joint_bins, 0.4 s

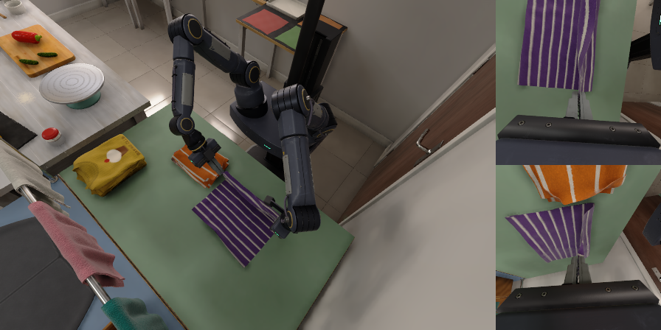R joints -1 42 19 94 14 46 99, 469 34 951, -10 67 -74, -99 0 14, 2. L joints -25 53 -77 82 -139 -85 43, 473 324 954, -15 -24 -96, -99 0 15, 2. Torso joints 496. Base. Camera 773 366 1747, -43 -29 -86, -65 75 7

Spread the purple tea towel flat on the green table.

127 163 119 78 125 156 130 0 161 157 146 71 137 105 151 9 128 128 128 128
